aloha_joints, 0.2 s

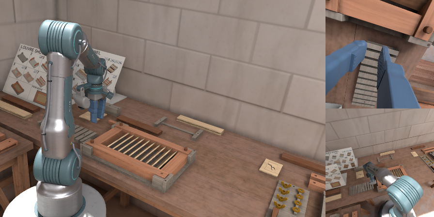R joints -4 3 121 0 56 -66, 419 29 111, -1 0 -100, -94 33 1, 24. Torso joints 27. Base. Camera -753 -432 761, 90 12 -42, 18 -98 10
[-0.078, 0.046, 2.119, -0.004, 0.986, -1.152, 0.27, 0.027, 0.000, 0.000, 0.000]

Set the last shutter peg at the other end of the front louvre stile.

[-0.107, 0.161, 1.977, 0.002, 1.003, -1.117, 0.27, 0.027, 0.000, 0.000, 0.000]
